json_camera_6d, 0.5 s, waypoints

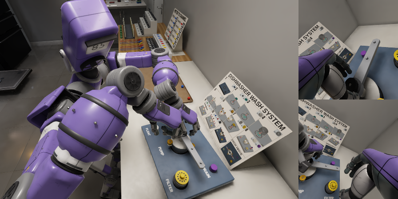R 51 103 483, 0 75 66, 100 6 -8, 39, tips 15 20 125, 24 74 126, 6 74 126, -10 40 66. L 159 140 694, 1 75 66, -96 -19 23, 46, tips 16 -14 124, 23 -75 125, 7 -75 125, -10 -40 66. Base. Camera 730, -1 -75 -66
{"right": {"position": [0.051, 0.103, 0.483], "rotation": [0.099, -0.660, 0.745, 0.995, 0.062, -0.077], "gripper": 0.039, "thumb": [0.015, 0.020, 0.125], "index": [0.024, 0.074, 0.126], "middle": [0.006, 0.074, 0.126], "ring": [-0.010, 0.040, 0.066]}, "left": {"position": [0.159, 0.140, 0.694], "rotation": [-0.295, 0.636, -0.713, -0.955, -0.188, 0.228], "gripper": 0.046, "thumb": [0.016, -0.014, 0.124], "index": [0.023, -0.075, 0.125], "middle": [0.007, -0.075, 0.125], "ring": [-0.010, -0.040, 0.066]}, "base": [0.000, 0.000, 0.000]}

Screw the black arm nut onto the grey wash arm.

{"right": {"position": [0.051, 0.103, 0.482], "rotation": [0.099, -0.660, 0.745, 0.995, 0.062, -0.077], "gripper": 0.040, "thumb": [0.015, 0.020, 0.125], "index": [0.024, 0.074, 0.126], "middle": [0.006, 0.074, 0.126], "ring": [-0.010, 0.040, 0.066]}, "left": {"position": [0.154, 0.138, 0.695], "rotation": [-0.295, 0.637, -0.712, -0.955, -0.189, 0.226], "gripper": 0.042, "thumb": [0.015, -0.019, 0.124], "index": [0.024, -0.074, 0.125], "middle": [0.007, -0.075, 0.125], "ring": [-0.010, -0.040, 0.066]}, "base": [0.000, 0.000, 0.000]}
